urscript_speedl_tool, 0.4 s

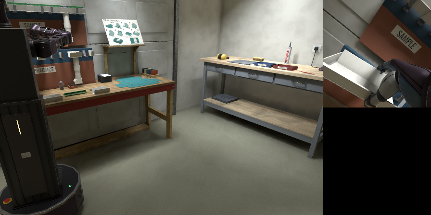R -1061 158 1793, -23 95 20, -54 -30 79, 71, tips 11 -1 105, 20 84 106, 5 81 106, -9 36 47, -18 35 43. Base. Camera 1301, 0 36 93, 100 -1 0

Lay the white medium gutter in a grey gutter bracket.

speedl(in_tool([0.038, 0.094, 0.060, 0.00, 0.03, -0.05]), a=5)
rq_move(77)
set_thumb([0.000, 0.000, 0.000])
set_index([0.000, 0.000, 0.000])
set_middle([0.000, 0.000, 0.000])
set_ring([0.000, 0.000, 0.000])
set_little([0.000, 0.000, 0.000])
set_base([0.000, 0.000, 0.000])
